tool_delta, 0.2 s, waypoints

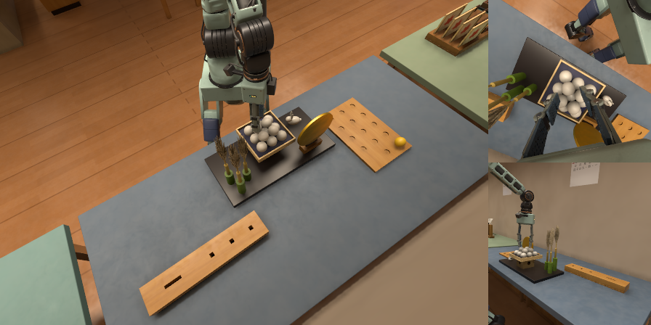R -2 602 478, 0 100 0, 23 0 97, 51. Base. Camera 772, -7 88 47, 100 8 0

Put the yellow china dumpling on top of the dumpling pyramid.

R464504475500500500501 B500500500
